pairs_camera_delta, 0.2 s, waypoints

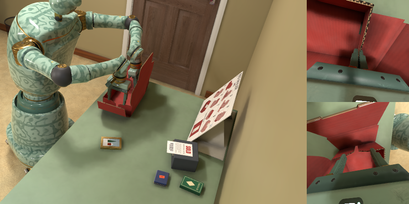R -185 -11 1631, -16 79 59, -94 -31 16, 72. L -99 -96 1842, -1 83 56, 33 -52 79, 3. Base. Camera 1830, 15 -79 -59

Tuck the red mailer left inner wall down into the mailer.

R: position x=-1 y=+9 z=+5 rotation rx=-0.2 ry=+0.1 rz=-0.2 grip=-4 | L: position x=+1 y=+2 z=+1 rotation rx=+0.1 ry=-0.2 rz=+0.2 grip=+2 | base forward=+0 left=+0 turn_left=+0.0
